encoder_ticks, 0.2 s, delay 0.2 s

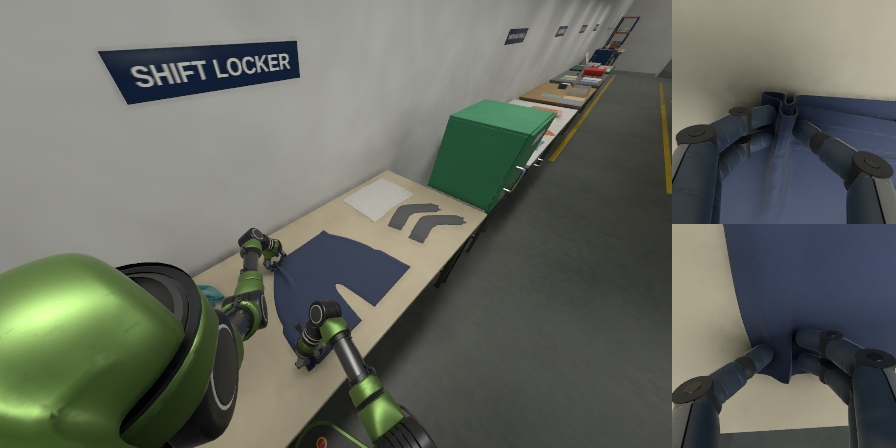R joints -56 22 70 39 -100 79, 304 234 817, 1 1 -100, 94 -34 0, 20, tips 0 -18 144, 12 19 146, -12 18 145. L joints 43 32 54 37 -69 109, 563 587 817, 0 1 -100, 94 -33 0, 15, tips 0 16 144, 12 -15 145, -12 -16 145. Torso joints 663. Base. Head 27 42. Camera 107 40 1675, 66 34 -67, 45 -89 0
1410,2295,2841,2493,912,2952,20,0,-18,144,12,19,146,-12,18,145,2537,2410,2659,2473,1263,3285,15,0,16,144,12,-15,145,-12,-16,145,663,0,0,2048,2355,2527

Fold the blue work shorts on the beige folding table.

1411,2297,2833,2494,914,2950,32,0,-26,145,12,24,147,-12,23,146,2537,2413,2652,2474,1266,3282,32,0,24,146,12,-25,147,-12,-23,147,662,0,0,2048,2354,2527
